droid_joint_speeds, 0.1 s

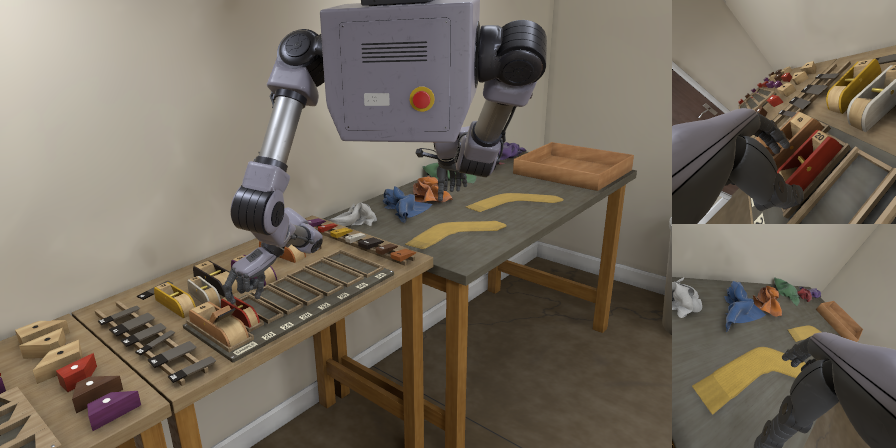R joints 31 -15 57 160 56 -163, 628 -9 1017, -6 5 -100, 99 -11 -6, 96, tips 15 -12 123, 26 105 124, 5 106 125, -16 106 122, -40 102 103. L joints -42 9 102 -23 -98 144, 19 436 933, -13 14 -98, 70 -69 -19, 54, tips 15 -13 125, 24 -81 125, 5 -84 126, -11 -40 66, -27 -38 59. Torso joints 787. Base. Camera -1220 -233 1698, 88 29 -39, 28 -96 -6

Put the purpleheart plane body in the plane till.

[0.00, 0.00, 0.00, 0.00, 0.00, 0.00, 0.00, 0.000, 0.000, 0.000, 0.000, 0.000, 0.000, 0.000, 0.000, 0.000, 0.000, 0.000, 0.000, 0.000, 0.000, 0.000, -0.07, -0.20, 0.04, -0.57, 0.41, -0.54, 0.35, 0.000, 0.000, 0.000, 0.000, 0.000, 0.000, 0.000, 0.000, 0.000, 0.000, 0.000, 0.000, 0.000, 0.000, 0.000, 0.000, 0.000, 0.000, 0.00]
